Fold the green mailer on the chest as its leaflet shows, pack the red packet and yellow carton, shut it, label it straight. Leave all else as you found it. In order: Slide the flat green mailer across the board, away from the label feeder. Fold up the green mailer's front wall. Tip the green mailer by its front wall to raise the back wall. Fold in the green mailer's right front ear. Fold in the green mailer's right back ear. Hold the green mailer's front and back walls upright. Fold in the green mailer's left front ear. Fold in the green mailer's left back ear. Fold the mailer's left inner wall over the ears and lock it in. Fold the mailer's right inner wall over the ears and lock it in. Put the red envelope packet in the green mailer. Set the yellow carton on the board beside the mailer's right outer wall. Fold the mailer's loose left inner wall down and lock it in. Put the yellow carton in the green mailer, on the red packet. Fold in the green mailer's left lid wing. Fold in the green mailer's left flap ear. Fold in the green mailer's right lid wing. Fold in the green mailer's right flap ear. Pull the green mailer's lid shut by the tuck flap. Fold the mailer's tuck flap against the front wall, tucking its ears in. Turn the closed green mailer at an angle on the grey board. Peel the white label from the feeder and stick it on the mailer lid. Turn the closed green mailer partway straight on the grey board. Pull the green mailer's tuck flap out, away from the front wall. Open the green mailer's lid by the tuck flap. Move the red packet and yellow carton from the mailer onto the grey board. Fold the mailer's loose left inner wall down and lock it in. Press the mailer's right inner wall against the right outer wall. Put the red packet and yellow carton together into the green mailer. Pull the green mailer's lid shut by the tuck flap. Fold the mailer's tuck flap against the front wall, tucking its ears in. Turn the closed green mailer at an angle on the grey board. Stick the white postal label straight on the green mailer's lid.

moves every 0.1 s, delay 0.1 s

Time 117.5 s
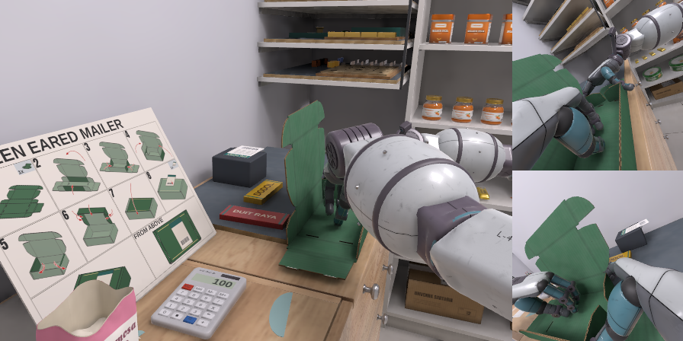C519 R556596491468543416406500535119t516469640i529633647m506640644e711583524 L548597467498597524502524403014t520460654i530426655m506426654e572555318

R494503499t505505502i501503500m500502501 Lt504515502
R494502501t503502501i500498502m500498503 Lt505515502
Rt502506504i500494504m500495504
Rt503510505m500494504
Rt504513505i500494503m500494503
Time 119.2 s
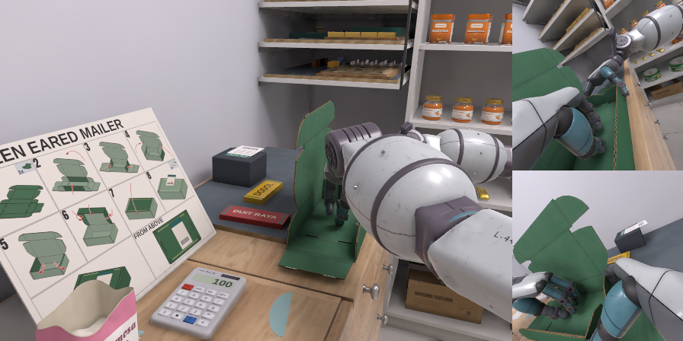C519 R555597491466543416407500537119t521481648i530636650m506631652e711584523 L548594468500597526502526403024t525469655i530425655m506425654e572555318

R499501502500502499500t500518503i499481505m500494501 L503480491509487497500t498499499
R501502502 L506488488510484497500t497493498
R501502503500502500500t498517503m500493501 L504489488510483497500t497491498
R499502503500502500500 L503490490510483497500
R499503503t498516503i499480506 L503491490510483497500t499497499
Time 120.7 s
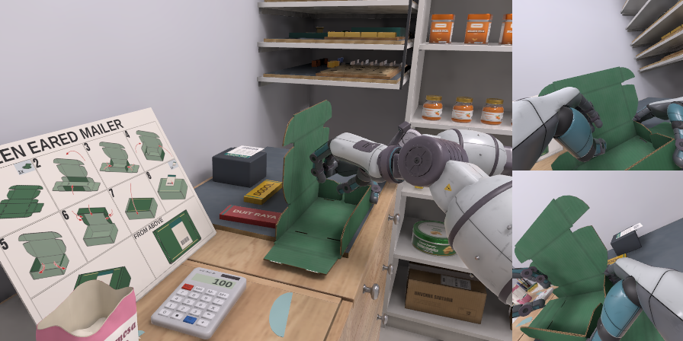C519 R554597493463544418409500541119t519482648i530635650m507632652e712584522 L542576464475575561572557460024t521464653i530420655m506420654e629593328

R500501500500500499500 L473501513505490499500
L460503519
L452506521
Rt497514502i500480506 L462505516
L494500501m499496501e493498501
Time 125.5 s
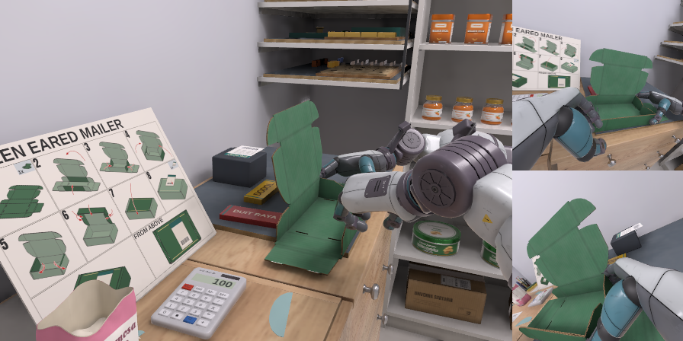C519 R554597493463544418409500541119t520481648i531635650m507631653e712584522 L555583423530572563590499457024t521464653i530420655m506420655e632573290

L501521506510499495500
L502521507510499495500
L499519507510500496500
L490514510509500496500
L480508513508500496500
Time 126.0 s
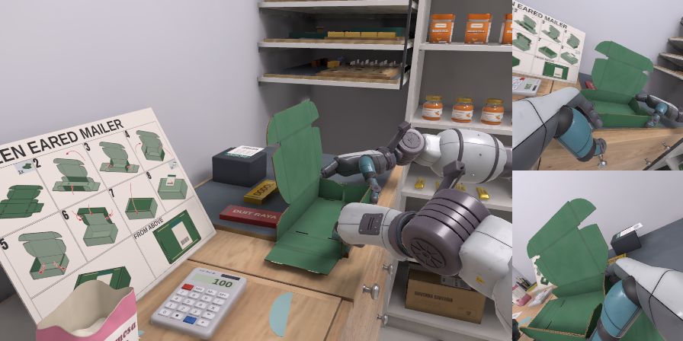C519 R554597493463544418409500541119t520482648i531635650m507631653e712584522 L555593427535558574590500457024t521464653i530420655m506420655e638577294

L474505515508500496500
L475505515507500496500
Rt497513502 L484503514505499498500m499500500
L493501513
L499500512
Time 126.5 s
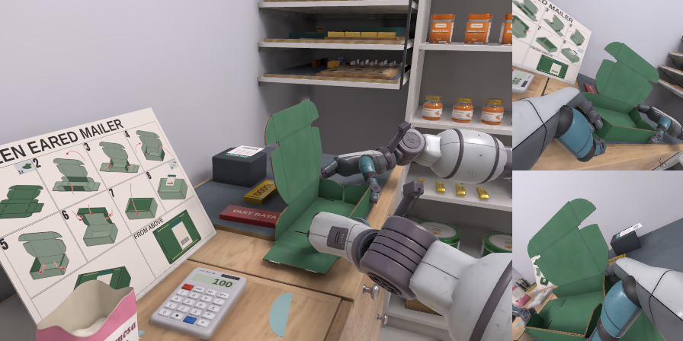C519 R554597493462544419409500542119t520481648i530635650m507631653e712584522 L545595434538547580590500457023t521464653i530422654m506420654e631582302

L500499514
L503500518499500499500i500496500
L507501523t500499500i500498501m501502500
L512501527t500499500i501495502m501500500
Rt504521504i500481505m499494499 L516501529t500494499i501496502m500502500e505512521
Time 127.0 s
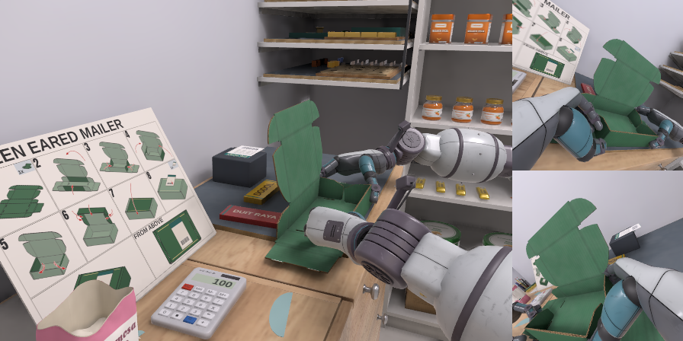C519 R554596495463544418409500542119t516482648i529635650m507631653e712583523 L545594441538547580591499458018t521464653i529430651m506421654e630584307

L517501528500501499500t501485496i501498501m500505498
L515502525t502477493i500504499m500508497
Rt501519504i499480506m500493501 L507501514t503482494i500511496
Rt498518503 L504500508t501491497i500507498m500503499
L499500499t501500500i500501500m500498501
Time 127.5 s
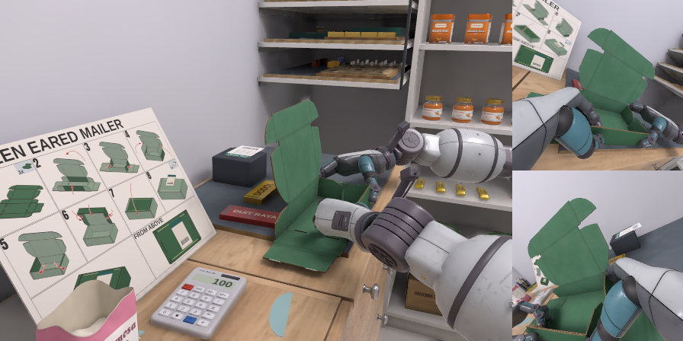C519 R554597494463544418409500542119t518483649i530637649m506633651e712584522 L550595451538547580591498458004t520453650i530430652m506428652e631588314

L492500490t501504501i500497501m500496502
Rt499518503 L487500482m500495502
L483500476t500503500i500497500
Rt497518503i500479506 L474500469500500501500t500501500i500498500m500497500
L463499466500500502500t500499500i500499500m500499500
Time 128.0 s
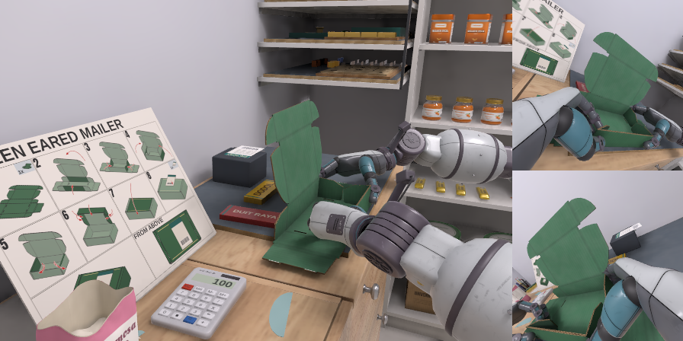C519 R554597493462544418409500542119t519483649i530637649m507633651e712584522 L545595443538547580590498457015t521460652i530426652m506424654e628584308

Rt496518503i500478507m501492502 L450498475499500502500t500498500m500499500
L443498488497500502500t500503501i500497501m500498500
Rt495518503i499479506 L440498497496500502500t500505501i500496502m500497501
L442498500495500502500t500505501i500495502
L450500505495500502500
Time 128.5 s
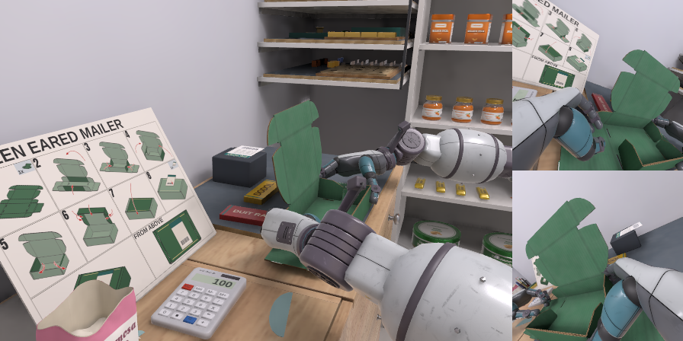C519 R554597493463544418409501542119t518482649i531636649m508633652e712584522 L519594435537551578590500457021t521462653i530422654m506420654e609579311

L458501511496499502500t500502500i500498500m500499500
L463503516496499502500
L468503519496499502500i500499500
Rt494518503m500492501 L483501526
L502500531
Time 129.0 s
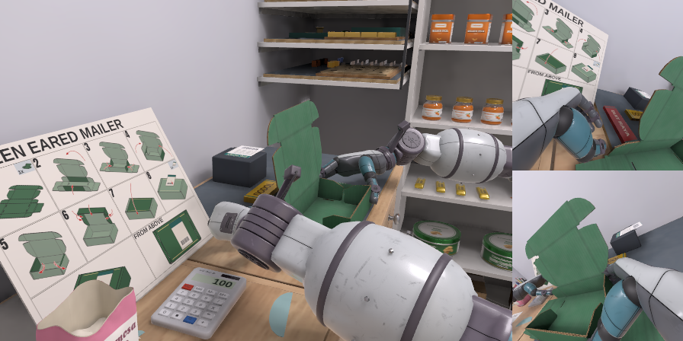C519 R554597493463544418409501542119t518482648i531636649m508632652e711584522 L499595441536557574590499457025t521465653i530419655m506419654e594577324

L518495521502499500500
L527491505504499499500
L531493497504500499500
L531497501503500499500
L524501509503500498500
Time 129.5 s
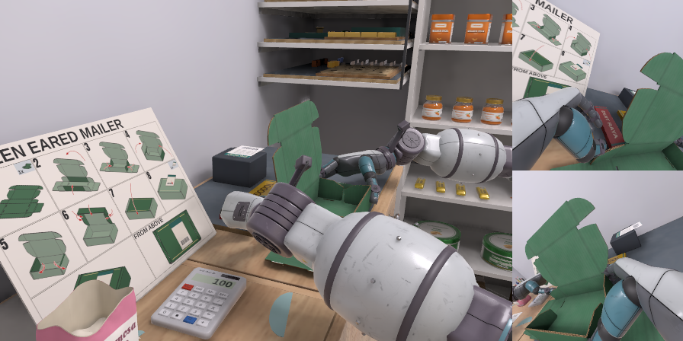C519 R554596493463544418409501541119t516482648i531636649m508632652e711584522 L510592448536553576590500457025t521464653i530419655m506419654e602580322

L517503514503500498500t501502501
L509502512
hold
hold
Rt494518502m501492501 Lt502502501
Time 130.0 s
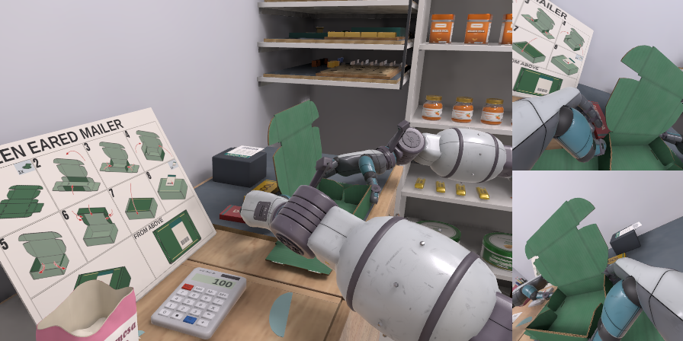C519 R554596493463544418409502542119t516482648i531636649m508632652e712584522 L516593452537551578591500458025t520464653i530419655m506419654e604582323

L501501503501500499500
L505500511502500499500t502503501
L510500520504500498500t502499500i500502500m500501500
L514501523507500497500t502499500i500501500m500501500
Rt506520504m498493501 L516504523509500495500t505494499i500504499m500502499
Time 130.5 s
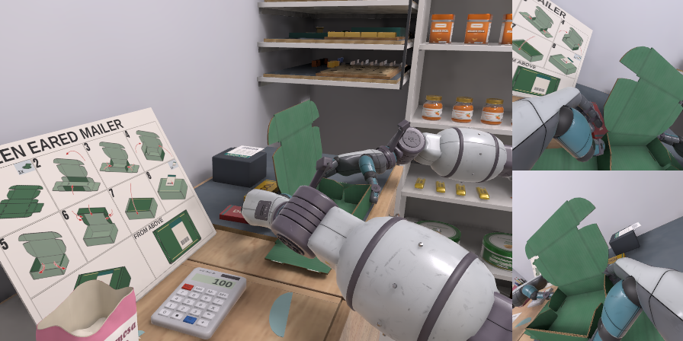C519 R555596495462544418410502543119t515483648i530636649m508633652e712584523 L517592455538547580590500457021t515461652i530420655m506419654e605584326

L514505521508499495500t508488497i500509497m500505498
L509503518506499497500t506480494i500514495m500507497
Rt501520504i498480506 L505500512505499499500t503486496i500509497m500504499
Rt499520503m499493501 L504501510503500499500t501495498i500504499
L503500504500500500500t500501500i500500501m500498500
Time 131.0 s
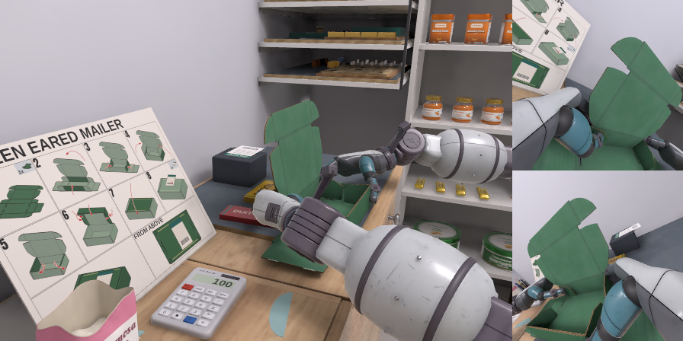C519 R554597494462544419410500543119t520483649i529636649m507633652e712584522 L522592463540536585591500458003t521449649i530428652m506425652e610588332

L500498497498500501500t500504501i500499500m500498500
Rt498519503i500479506m500493501 L497498490496500502500t500504501i500498500m500497500
L494498487495500502500t501504501
L491499481492500504500i500498500m500498500
Rt497519503i500479506m500493501 L488499475489500505500t500503500i500497500m500496500
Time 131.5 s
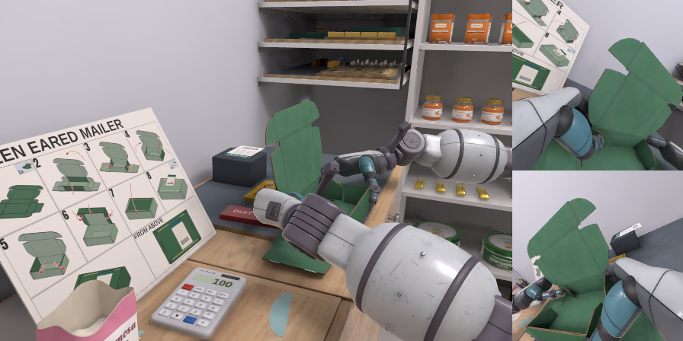C519 R554597493462544418409500542119t519483649i530637649m507633652e712584522 L521592460539541582591500458012t521456651i530425653m506422652e608586327

L485498470489500505500t500511501i500492501m500492501e488486479
L485496469490501504500t500514502i500489502m500491502
Rt496519503m500493501 L490498479494501503500t501513502i500490502
Li500494501
Lt500504501i500497500m500498500
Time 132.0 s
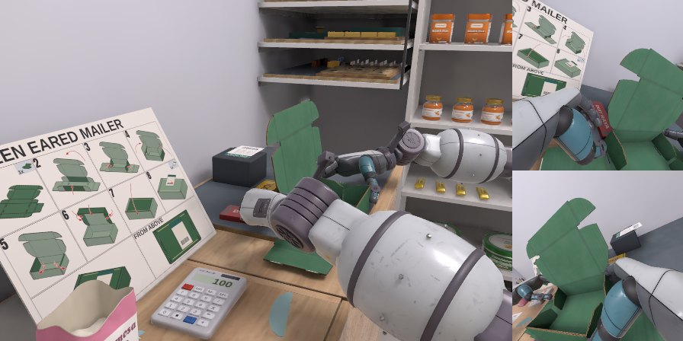C519 R554597493463544418409501542119t518483649i531636649m508633652e712584522 L515591447536556575590500457037t521470653i530413655m506412654e603580319

Lm500499500
Rt495519503m500493501
Lt500501500
L501500491499500500500
L504500477497501501500
L506499464496502502500
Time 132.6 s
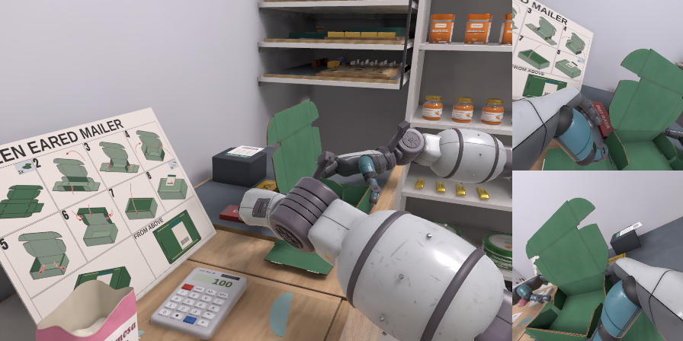C519 R554597493463544418409501542119t518483649i531636649m508633652e712584522 L515592445536557574590500457041t521473653i530411654m506411654e604579316

L508498460496502502500
L508499460496502502500
L508499461495502502500
L507500461495503502500
Rt494519503m501493501 L506501460495503502500
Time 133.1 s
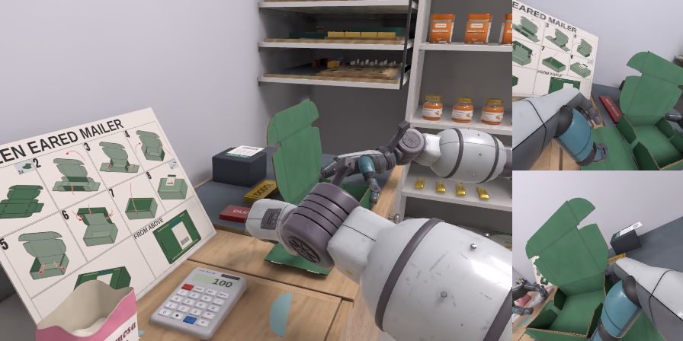C519 R554597493463544418409501542119t517483649i531636649m508633652e711584522 L519591424535564568589500454042t521473653i530411654m506411654e609571299

L506503459495503502500
L506503458495503503500
R501494501498500503500 L505506468496502502500
R502480503492500506500 L503512486
R501475504490500506500 L507513511499501500500
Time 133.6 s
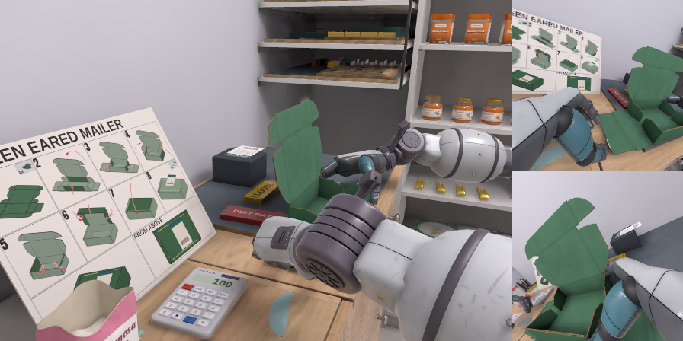C519 R554595493462541417409501542119t513483648i532636649m509633652e712584522 L522593405535570562587500451042t521473653i530411654m506411654e615564287

R500483504493500504500t502519504i498480506 L516509534
R499503501501499500500 L518500538
R499522497508500496500 L512494524
R499525496510500495500t503519504i497480506m500492501 L504492508
R499515497506500497500
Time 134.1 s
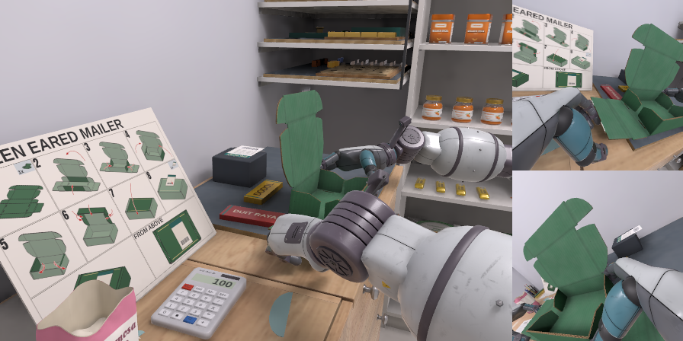C519 R554594494462540417409500542119t514483648i532637649m509633652e712584522 L528595417535571561587500450042t521473653i530411654m506411654e614568292

R499505499503500499500
R500503500
hold
hold
Rt496519503 L503492502500501500500t500502500i500498500m500498500
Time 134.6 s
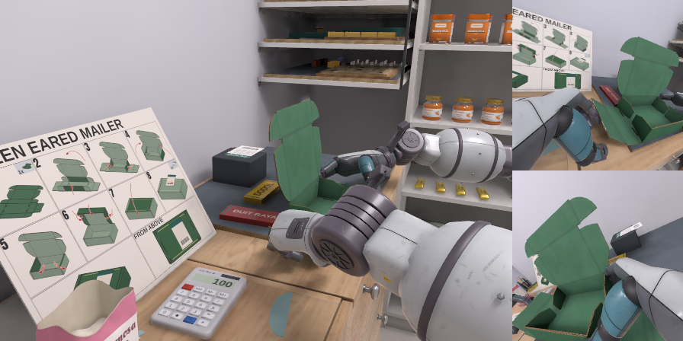C519 R554597493463544418409501541119t518483649i531637649m509633652e711584523 L528594417535571561587500451042t521473653i530411654m506411654e614568292

L507484505500503500500i500497500
L506479508499506501500
L504480511498510502500
L501480512497512502500
L501481512497513502500
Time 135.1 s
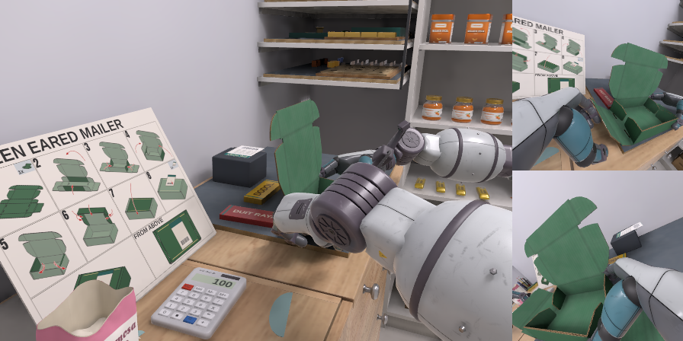C519 R554596493463544418409501541119t517483649i531637649m509633652e711584523 L531586421540573556581500442046t521475653i529408654m506409654e606565293

L502483514497514504500
L503485516496515507500i501500501
Rt495518503i499479506m500493501 L504486517496515508500i501501501
L504487517497515509500
L504490518498514510500
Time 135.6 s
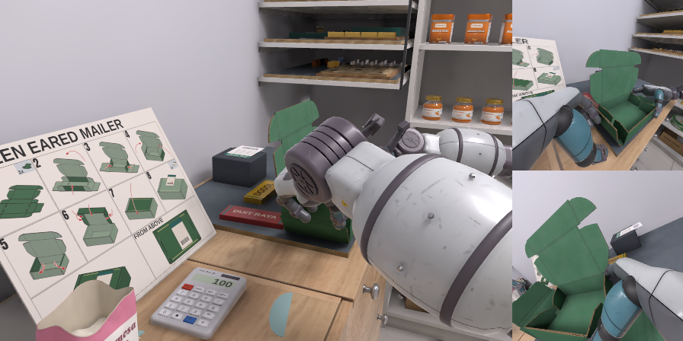C519 R554597493463544418409501541119t517483649i531637649m509633652e711584523 L532579427544580540565503424046t521475653i530408655m506409654e593561299

L505493520499514512500
L506495520500514513500i500500499
L507496520501514514500
L506499519502513514500
L505503519504514514500
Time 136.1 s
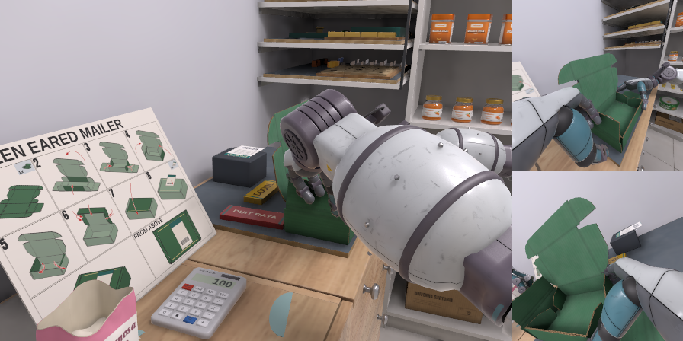C519 R554597493463544418409501542119t517483649i531637649m509633652e711584523 L535576437533589530542514410045t521475653i530410654m506409654e587562307

L503505518505514514500i500499500
L503506517505514513500t501502500i500497500m500498500
L505508514506513513500t501504500i500494500m500496500
L507509512507511513500i500492501
L509510511508511512500t500502500i500492501
